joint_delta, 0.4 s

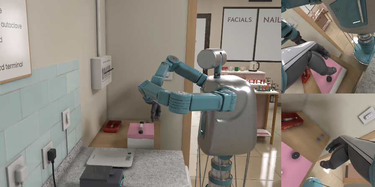R joints 127 12 -116 100 108 -103 164, 435 -129 1070, 0 1 -100, 4 -100 -1, 44, tips 15 17 124, 21 76 125, 4 77 126. L joints 103 42 -90 101 125 -71 -56, 419 108 1071, 0 0 -100, 36 93 0, 44, tips 16 -17 124, 21 -76 125, 4 -76 125. Torso joints 319. Base. Camera 369 1535 1508, 9 -98 -20, -100 -10 1

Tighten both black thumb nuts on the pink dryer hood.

R503502503509501496498499t500500500i500500500m500500500 L502506501510499504511499t500500500i500500500m500501500 B500500500
